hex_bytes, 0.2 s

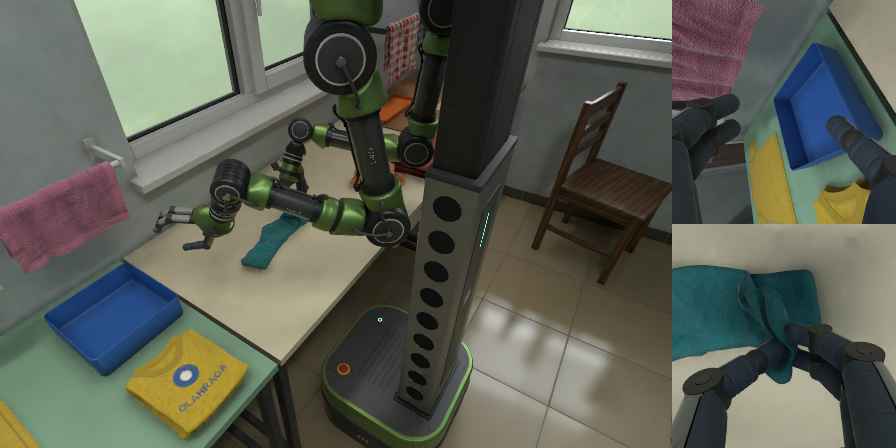R -151 758 1076, 4 100 6, 57 -7 82, 0, tips 0 -6 142, 12 8 145, -12 9 145. L -397 603 730, -89 44 8, 45 88 14, 70, tips 0 44 146, 12 -44 147, -12 -43 147. Base. Camera 979, -2 62 78, 100 3 0

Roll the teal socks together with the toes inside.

7FC839844800800800FF880080080080080080080080080080080080080080080071E800800800800800800800800800800800800
